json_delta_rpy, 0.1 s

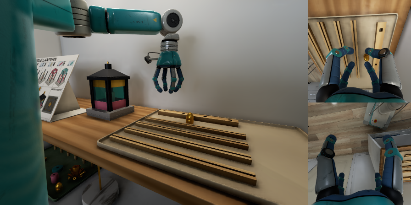R 354 -246 1051, 0 0 -100, 50 86 0, 126, tips 0 -73 123, 72 0 123, 0 72 123, -72 0 123. L 485 427 930, -1 0 -100, 42 91 0, 40, tips 0 27 123, 27 0 123, 0 -27 123, -27 0 123. Base. Head 51 12. Camera 136 73 987, 61 76 -21, 78 -63 0

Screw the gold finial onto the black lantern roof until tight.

{"right": {"position": {"x": 0.3, "y": 0.0, "z": -0.1}}, "left": {"position": {"x": 15.0, "y": -14.4, "z": -12.3}}}
